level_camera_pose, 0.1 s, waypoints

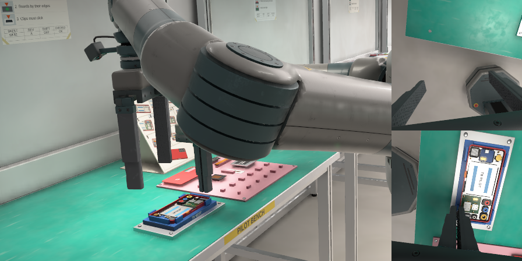R -5 409 1191, 1 100 0, -82 1 57, 3. L -91 229 783, 0 100 0, 27 0 96, 128. Camera 476, -2 22 98, 100 7 0
R499602548501600500418501557003 L477557446500600500527500596128

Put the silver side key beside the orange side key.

R492603540500600500418500558000
